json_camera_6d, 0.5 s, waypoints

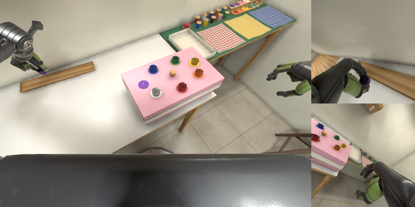R 418 -63 429, -1 22 98, -26 -94 21, 43, tips 15 18 124, 24 76 125, 6 76 125, -10 40 66, -21 39 59. L -546 -167 596, 1 43 90, 97 22 -11, 26, tips 15 -26 124, 24 -66 125, 6 -68 125, -10 -43 56, -22 -42 51. Base. Head 0 62. Camera 567, 0 -47 -88
{"right": {"position": [0.418, -0.063, 0.429], "rotation": [-0.967, 0.247, -0.068, -0.256, -0.943, 0.211], "gripper": 0.043, "thumb": [0.015, 0.018, 0.124], "index": [0.024, 0.076, 0.125], "middle": [0.006, 0.076, 0.125], "ring": [-0.010, 0.040, 0.066], "little": [-0.021, 0.039, 0.059]}, "left": {"position": [-0.546, -0.167, 0.596], "rotation": [0.246, -0.876, 0.416, 0.969, 0.219, -0.114], "gripper": 0.026, "thumb": [0.015, -0.026, 0.124], "index": [0.024, -0.066, 0.125], "middle": [0.006, -0.068, 0.125], "ring": [-0.010, -0.043, 0.056], "little": [-0.022, -0.042, 0.051]}, "base": [0.000, 0.000, 0.000], "head": [-0.002, 1.080]}

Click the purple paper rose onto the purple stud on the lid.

{"right": {"position": [0.418, -0.063, 0.429], "rotation": [-0.967, 0.247, -0.069, -0.256, -0.943, 0.211], "gripper": 0.043, "thumb": [0.015, 0.018, 0.124], "index": [0.024, 0.076, 0.125], "middle": [0.006, 0.076, 0.125], "ring": [-0.010, 0.040, 0.066], "little": [-0.021, 0.040, 0.059]}, "left": {"position": [-0.396, -0.171, 0.523], "rotation": [0.732, -0.620, 0.282, 0.680, 0.646, -0.347], "gripper": 0.011, "thumb": [0.017, -0.053, 0.115], "index": [0.022, -0.053, 0.121], "middle": [0.005, -0.054, 0.120], "ring": [-0.011, -0.043, 0.055], "little": [-0.022, -0.042, 0.051]}, "base": [0.000, 0.000, 0.000], "head": [-0.002, 1.080]}
